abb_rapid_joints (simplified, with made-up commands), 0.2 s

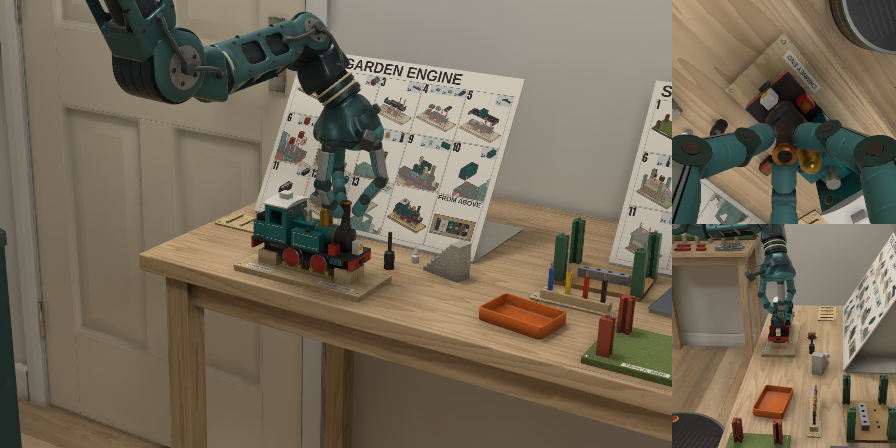R joints -5 20 76 -36 -79 -113, 526 -26 922, -1 0 -100, -50 87 1, 18, tips 0 -17 153, 15 9 152, -15 8 152. Torso joints 837. Base. Camera -600 -1058 1433, 69 64 -33, 69 -73 2
MoveAbsJ [-4.8,20.0,75.6,-36.2,-79.1,-113.5], v10, fine, tool0;
g_MoveTo 17.6;
Set_thumb [0.0,-16.9,152.6];
Set_index [15.1,8.7,152.4];
Set_middle [-14.7,8.5,152.5];
Set_torso [836.5];
Set_base [0.0,0.0,0.0];

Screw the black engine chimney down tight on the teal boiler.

MoveAbsJ [-2.0,15.5,82.5,-24.4,-66.3,-140.6], v300, fine, tool0;
g_MoveTo 18.2;
Set_thumb [0.0,-17.1,152.7];
Set_index [15.8,9.4,152.9];
Set_middle [-15.2,9.1,152.9];
Set_base [0.2,0.0,0.0];
